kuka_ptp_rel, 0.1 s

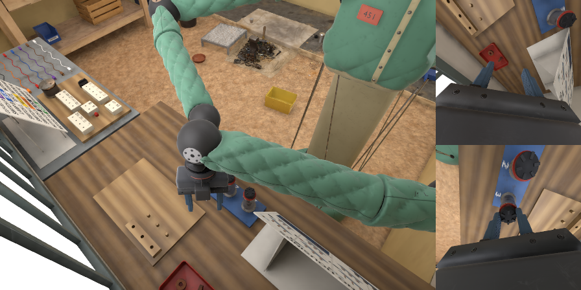R joints 71 56 -89 115 -107 81 123, 674 -261 144, 0 1 -100, 89 46 1, 33. L joints 73 11 -73 84 -119 102 108, 847 -124 281, 16 9 -98, -66 75 -4, 60. Torso joints 821. Base. Camera 1029 100 888, -45 -41 -79, -62 78 -5

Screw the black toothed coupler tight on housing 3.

R: PTP_REL {A1 -0.95, A2 -0.14, A3 1.24, A4 -0.25, A5 0.01, A6 0.71, A7 11.32}
R: GRIP(0.7)
